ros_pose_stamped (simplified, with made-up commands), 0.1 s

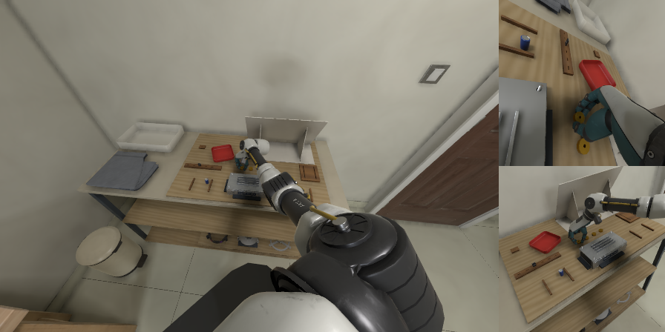R 595 -440 27, 0 0 -100, 98 21 1, 17, tips 16 31 124, 23 62 126, 6 63 125, -10 43 56, -22 42 51. Base. Head -39 45. Camera 58 -56 719, 54 -44 -72, -63 -78 0
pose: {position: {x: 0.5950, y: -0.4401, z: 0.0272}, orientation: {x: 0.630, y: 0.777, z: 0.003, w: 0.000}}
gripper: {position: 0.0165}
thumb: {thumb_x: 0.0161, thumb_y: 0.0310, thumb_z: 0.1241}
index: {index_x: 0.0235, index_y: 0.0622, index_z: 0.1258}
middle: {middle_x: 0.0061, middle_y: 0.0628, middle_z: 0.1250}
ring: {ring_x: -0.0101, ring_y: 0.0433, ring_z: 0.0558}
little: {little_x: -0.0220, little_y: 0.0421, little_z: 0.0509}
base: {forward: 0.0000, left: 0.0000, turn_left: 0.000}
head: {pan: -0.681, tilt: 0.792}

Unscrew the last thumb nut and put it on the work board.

pose: {position: {x: 0.5949, y: -0.4405, z: 0.0267}, orientation: {x: 0.630, y: 0.777, z: 0.003, w: 0.000}}
gripper: {position: 0.0182}
thumb: {thumb_x: 0.0151, thumb_y: 0.0290, thumb_z: 0.1240}
index: {index_x: 0.0245, index_y: 0.0642, index_z: 0.1258}
middle: {middle_x: 0.0061, middle_y: 0.0648, middle_z: 0.1250}
ring: {ring_x: -0.0103, ring_y: 0.0436, ring_z: 0.0556}
little: {little_x: -0.0217, little_y: 0.0420, little_z: 0.0509}
base: {forward: 0.0001, left: 0.0000, turn_left: 0.000}
